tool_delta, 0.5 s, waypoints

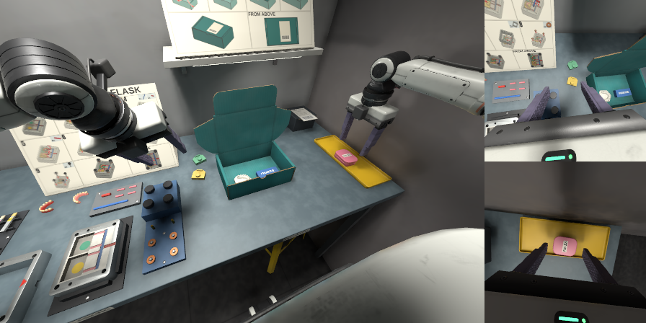R 412 369 477, 13 99 4, 30 0 -95, 89. L -201 279 318, 1 85 52, 92 -21 32, 80. Base. Head -22 44. Camera 1254, 0 69 72, 100 0 0

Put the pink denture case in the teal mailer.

R493500563500500500500 L500500500500500500500 B500500500
